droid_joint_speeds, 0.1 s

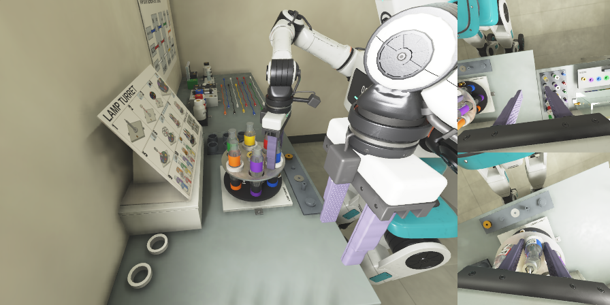R joints 118 6 -105 97 -63 77 -74, 373 35 136, 0 -1 -100, 36 93 -1, 52. L joints 136 79 -101 118 -65 115 -127, 314 368 246, 0 0 -100, -16 99 0, 60. Torso joints 290. Base. Camera 452 576 547, 9 -81 -58, -100 -7 -5

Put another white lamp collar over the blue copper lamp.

[-0.02, -0.01, -0.02, 0.01, -0.03, -0.03, 0.01, 0.67, 0.00, 0.00, 0.00, 0.00, 0.00, 0.00, 0.00, 0.53, 0.000, 0.000, 0.000, 0.00]
